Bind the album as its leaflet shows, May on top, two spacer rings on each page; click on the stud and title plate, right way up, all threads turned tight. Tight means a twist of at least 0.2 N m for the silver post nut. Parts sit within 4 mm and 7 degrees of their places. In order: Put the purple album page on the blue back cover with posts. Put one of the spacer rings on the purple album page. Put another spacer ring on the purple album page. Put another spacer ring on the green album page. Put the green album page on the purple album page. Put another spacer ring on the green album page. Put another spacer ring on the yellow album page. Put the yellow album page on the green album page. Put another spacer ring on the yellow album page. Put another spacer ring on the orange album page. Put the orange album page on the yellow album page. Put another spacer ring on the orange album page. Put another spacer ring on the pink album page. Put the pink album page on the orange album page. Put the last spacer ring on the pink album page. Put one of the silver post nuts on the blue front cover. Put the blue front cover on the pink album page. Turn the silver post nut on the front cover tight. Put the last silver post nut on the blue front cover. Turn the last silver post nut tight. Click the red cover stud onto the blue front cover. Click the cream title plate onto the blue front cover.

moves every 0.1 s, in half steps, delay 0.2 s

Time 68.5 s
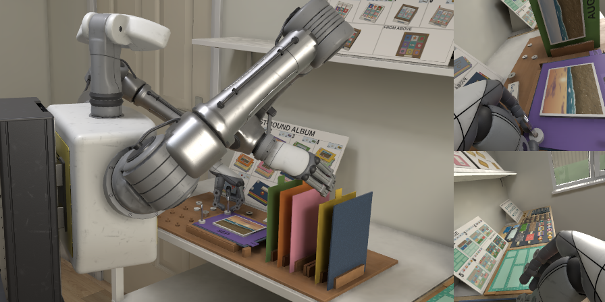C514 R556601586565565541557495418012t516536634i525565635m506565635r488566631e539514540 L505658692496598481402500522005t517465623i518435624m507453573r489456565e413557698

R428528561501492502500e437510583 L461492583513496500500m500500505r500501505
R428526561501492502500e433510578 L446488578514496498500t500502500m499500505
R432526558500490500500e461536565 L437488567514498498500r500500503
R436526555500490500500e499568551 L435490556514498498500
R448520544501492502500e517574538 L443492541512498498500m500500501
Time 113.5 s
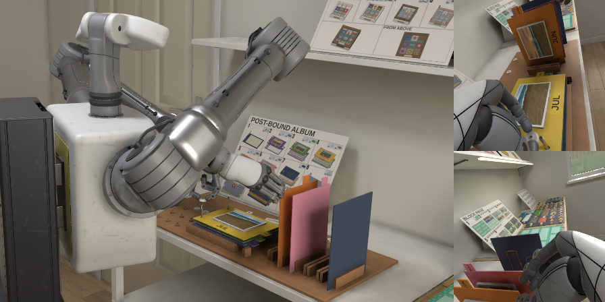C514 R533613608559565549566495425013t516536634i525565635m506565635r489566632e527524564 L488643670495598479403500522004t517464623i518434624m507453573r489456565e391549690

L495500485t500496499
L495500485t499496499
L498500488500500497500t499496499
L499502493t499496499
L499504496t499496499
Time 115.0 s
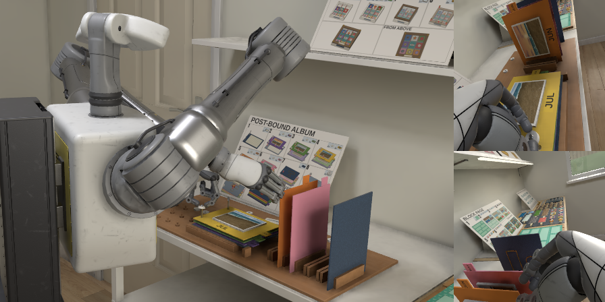C514 R533613608559565549567495425013t516536634i525565635m506565635r489566632e527524564 L487648667496598479403501522004t517464622i518434624m507453573r489456565e392551691

L499510496t499497499
L499510496t499497499
L499510496t499497499
L499510496t499497499
L497510497t499497499
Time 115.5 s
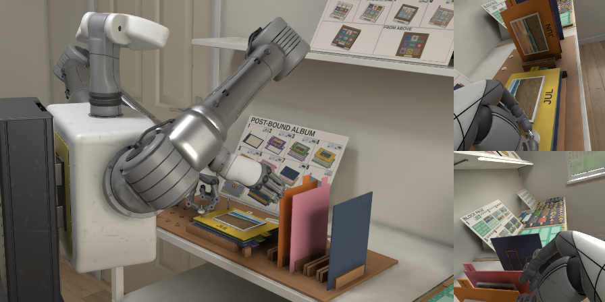C514 R533613608559565549567495425013t516536634i525565635m506565635r489566632e527524564 L487651667495598479403500522004t517464622i518434624m507453573r489456565e393552692

L499508498t499497499
L500508497t499497499
L499506496t499497499
Lt499497499
Lt499497499
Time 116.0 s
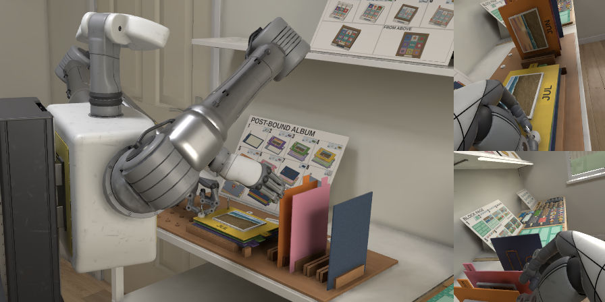C514 R533613608559565549566495425013t516536634i525565635m506565635r489566632e527524564 L487654667495598479403500522003t517463622i518434624m507453573r489456565e394553692

Lt499498499
Lt499498499
L499490496t499499500i500502500
L499476496t500500501i500499500
L505454496t500501500
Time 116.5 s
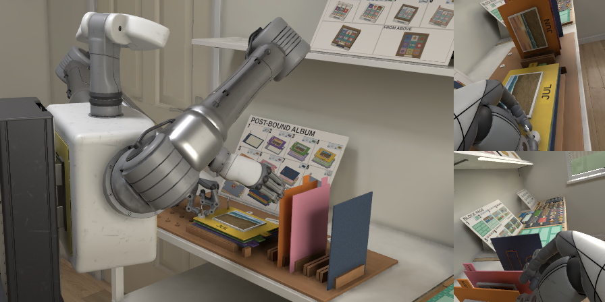C514 R533613608559565549567495425013t516536634i525565635m506565635r489566632e527524564 L487653667496598479403500522003t517463622i518434624m507453573r489456565e394553692

L512436495
L542448491503500500500t499504500i499497500m500500502r500500502
L576476485506500500500t499505500i499496500r500501504
L596500484507498499500i500497500m500499504r500501505e585532535
L601510482507498499500m500500502e597536533
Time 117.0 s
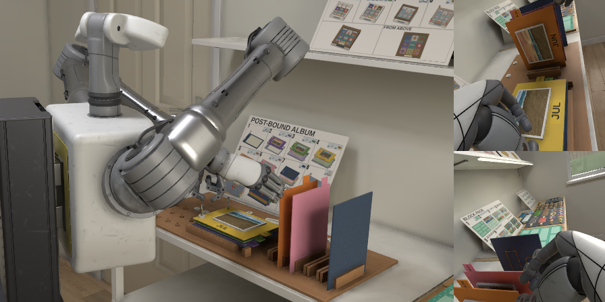C514 R533613607559564549566495425012t516536634i525565635m506565635r489566632e527524564 L496642666495598481403500522008t517466622i518431624m507453575r489456567e397552693

L601512482507498496500m500500502r500500502
L599514481507498496500m500500502
L599514481507498496500m500500503
L599514481507498496500
L598516482507498496500
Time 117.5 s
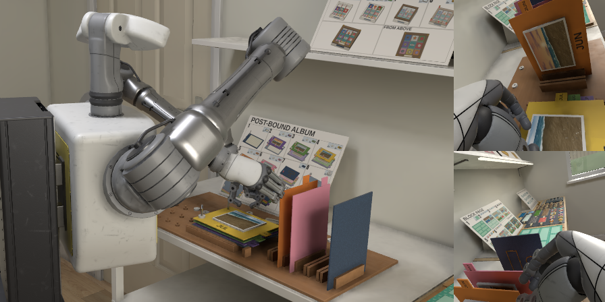C514 R533613608559565549567495425013t516536634i525565635m506565635r489566632e527524564 L524646662496599486402499521011t517469622i518430624m507453579r489457571e423563700

L599514484509498495500
L599514484510498497500e594536490
L601514482509498498500e601530482
L601514482507498496500e595530479
L598514482509498495500e592528472
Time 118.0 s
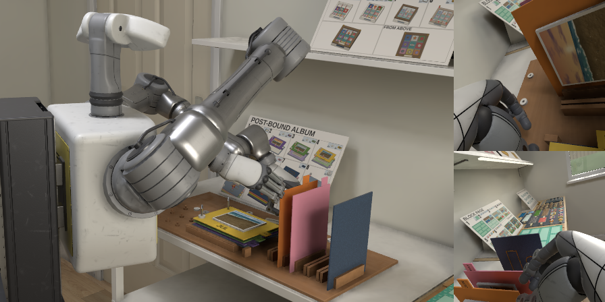C514 R533613608559565548566495425013t516536634i525565635m506565635r489566632e527524564 L552650658497600493402499519011t517469622i518430624m507453580r489457571e450572698

L594516483507498496500e591530467
L588512486507498496500
L571510487507500496500
L549508490506500498500
L526504494
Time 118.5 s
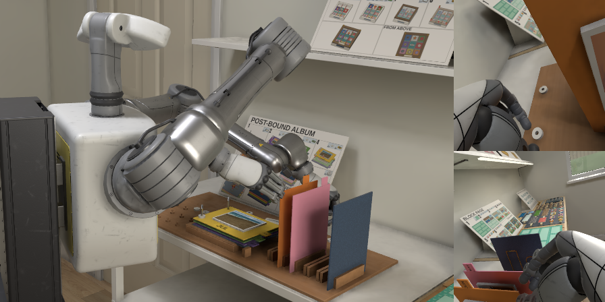C514 R533613608559565549566495425013t516536634i525565635m506565635r489566632e526524564 L576654654499600498402499518011t517469622i518430624m507453580r489457571e472578689

hold
hold
L499498498
hold
L500508497502500499500
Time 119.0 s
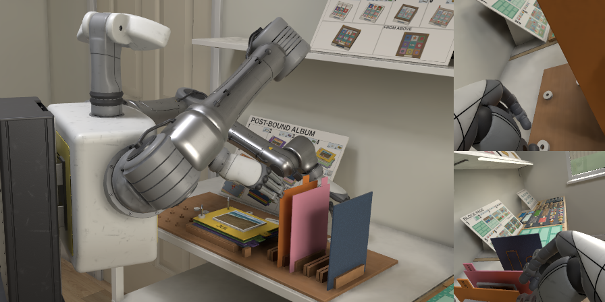C514 R533613608559565549567495425013t516536634i525565635m506565635r489566632e526524564 L580655654500600500402500518011t517469622i518430624m507453580r489457571e475579688

L500522500
L500532500
L500538500
L499534498
L499526498
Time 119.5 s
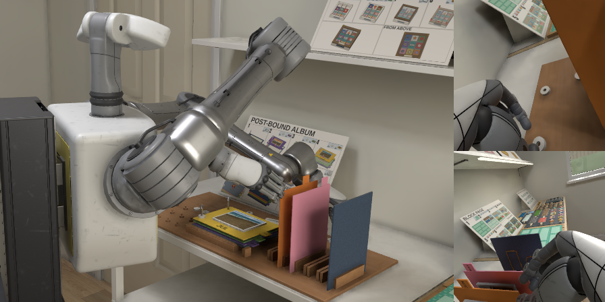C514 R533613608559565549567495425013t516536634i525565635m506565635r489566632e527524564 L580662654500600500402500518011t517469622i518430624m507453580r489457571e475584687

L499514498
L497504497
hold
hold
Lt500499500i500501500
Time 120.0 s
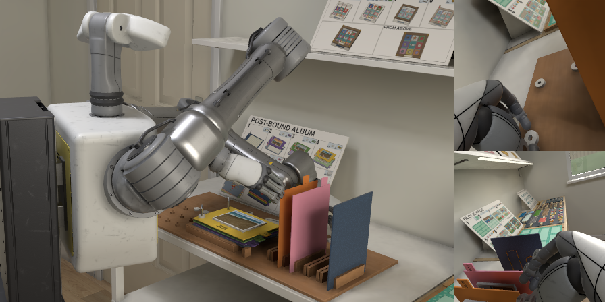C514 R533613608559565549567495425013t516536634i525565635m506565635r489566632e526524564 L580666654500600500402500518011t517469622i518430624m507453580r489457571e475587686

Lt501496500i500505500
Lt501495500
Lt501495500i501506500
Lt500499500i500503500
Lt500498499i500504498m500500499
Lt501495498i501505497m500500497r500499497
Lm500500496r500500497
Lt501494498i501505498r500500497
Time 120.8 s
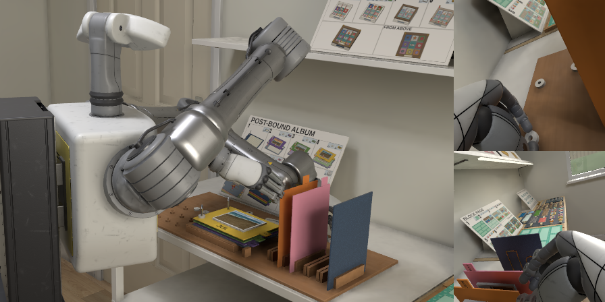C514 R533613608559565549567495425013t516536634i525565635m506565635r489566632e526524564 L580666654500600500402500518005t517465622i518435624m507453579r489457571e475587686

Lt500494499m500500497r500500497
Lm500500497r500500497
Lm500500497r500499497
L500494497
L500484497m500499497r500499498
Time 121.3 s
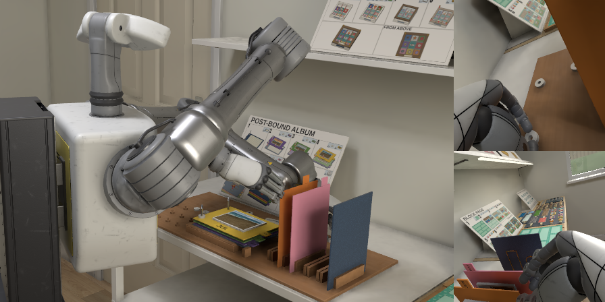C514 R533613608559565549567495425013t516536634i525565635m506565635r489566632e526524564 L580666654500600500402500518004t517464622i519435623m507453574r489456565e475587687

L497464497e500476503
L496444498t501493498i501506498m500499498r500499498e497462505
L479436515499500498500m500500498r500499498e479452515
L455438533496500501500e454450526
Re503506500 L434454551493500501500e435458532
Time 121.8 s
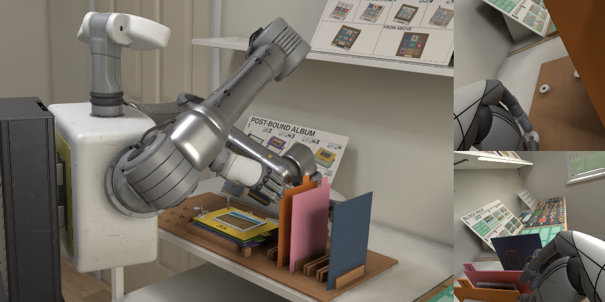C514 R533613608559565549566495425013t516536634i525565635m506565635r489566632e526524564 L579657655501600500402500518004t517464623i519435624m507452570r489455562e473579689

L423474561491502502500m500499498r500499499
L414484563490502503500
L412488560490502503500
L408486552491502502500
L404488545493502504500
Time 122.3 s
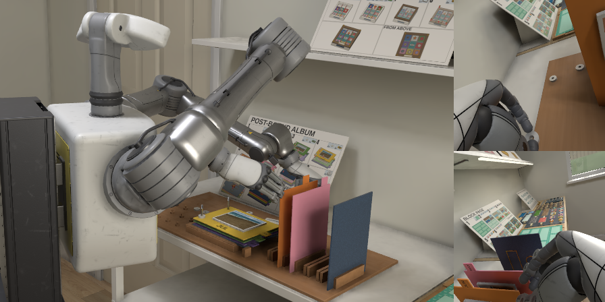C514 R533613608559565549567495425013t516536634i525565635m506565635r489566632e527524564 L560648670500600493402501519005t517463623i519435624m507451568r489453561e451569697

L400488540493502504500
L399488536491502505500
L397488530491502505500
L396490526491502502500
L400490522491502502500
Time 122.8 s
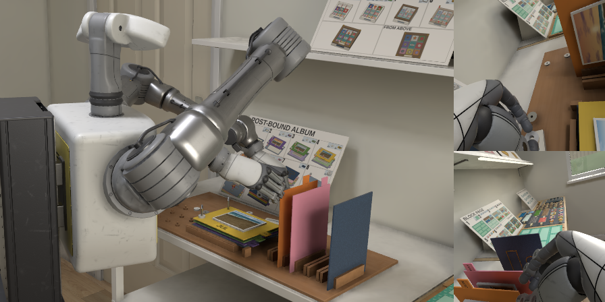C514 R533613608559565549567495425013t516536634i525565635m506565635r489566632e527524564 L533645682498599486402501520005t517463623i519435624m507451567r489453561e426562700

L406490520493502504500
L422492517495502504500
L445494510495502504500
L468496506
hold
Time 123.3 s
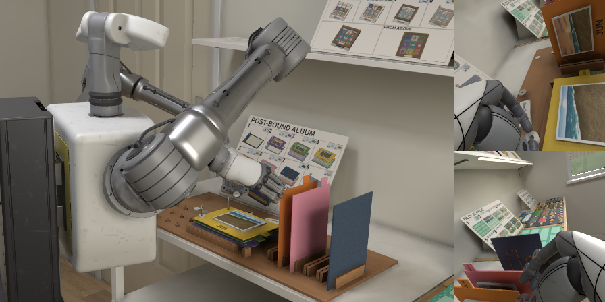C514 R533613608559565549567495425013t516536634i525565635m506565635r489566632e527524564 L509643688497598480402501521005t517463623i519435624m507451567r489453561e407557697

hold
L499498496
hold
L498498494
L497498490
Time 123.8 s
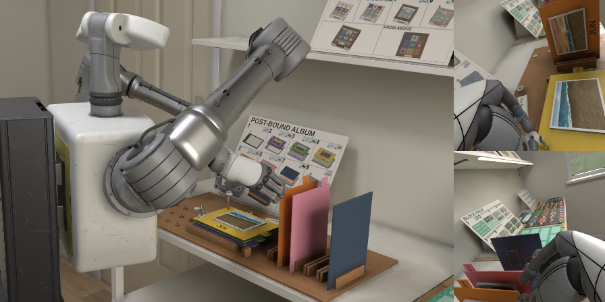C514 R533613608559565549566495425013t516536634i525565635m506565635r489566632e527524564 L507643688495598479402500522005t517463623i519435624m507451567r489453561e407556697

L497498487
L498498486500502500500
L497500487
L498502491
L499504496
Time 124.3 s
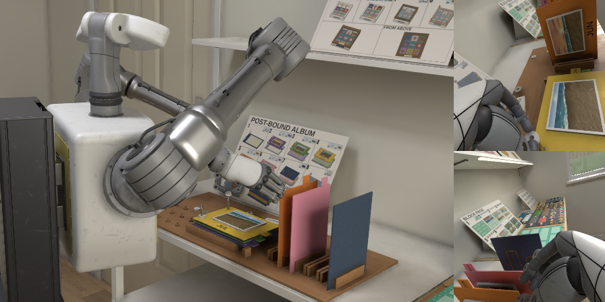C514 R533613608559565549567495425013t516536634i525565635m506565635r489566632e527524564 L506643686495598479403500523005t517463623i519435624m507451567r489453561e406556696

L500504497
L499504498
L499504498
L500506497
L500508497e510500502
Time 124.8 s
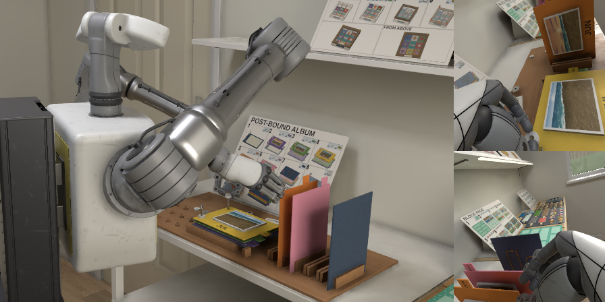C514 R533613608559565549567495425013t516536634i525565635m506565635r489566632e527524564 L506645686495598479403500523005t517463623i519435624m507451567r489453561e407557697

L497508497
L497508497
L499508496
L500508497
L500510497
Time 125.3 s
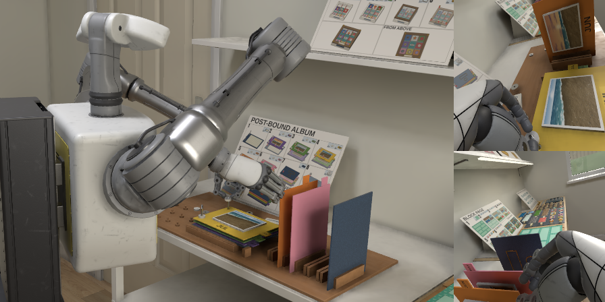C514 R533613608559565549566495425013t516536634i525565635m506565635r489566632e527524564 L506648686495598479403500523005t517463623i519434624m507451567r489453561e408557697

L499510496
L499508496
L497508497
L497510497
L499510498
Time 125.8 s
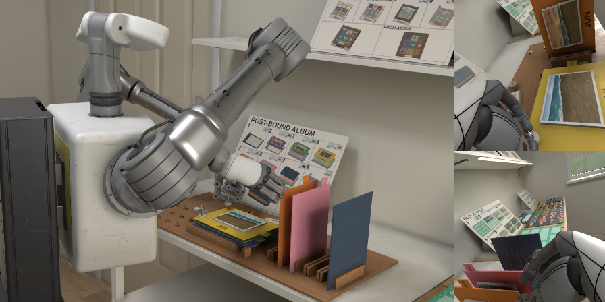C514 R533613608559565549567495425013t516536634i525565635m506565635r489566632e527524564 L506651686495598479403500523005t517463623i519435624m507451567r489453561e409558697

L499510498
L499508496
L499506496
hold
hold
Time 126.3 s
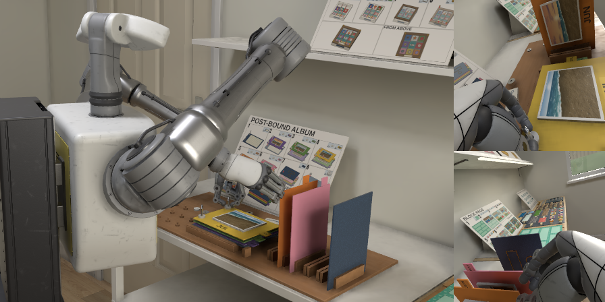C514 R533613608559565549566495425013t516536634i525565635m506565635r489566632e527524564 L506654686495598479403500523004t517463623i519434624m507451567r489453561e410560698

hold
L504488502t500497499i500503499
L512482511504498499500t500501500i500501500
L529488528512496498500i500499500
L546500545517496496500i500498500
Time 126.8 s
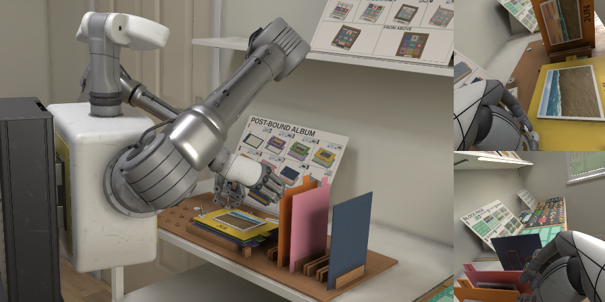C514 R533613608559565549566495425013t516536634i525565635m506565635r489566632e527524564 L507653687495598479403500523004t517463623i519435624m507451567r489453561e410559698

L557508554520496496500t499504500i499495500m500501505r500502504
L557510554522494495500t499505500m500501506r500503507e549516508
L545508543519496494500m500500506r500503507
L530502529513498497500t500502500m500500506r500501506
L515500514509498498500m500501506r500500504
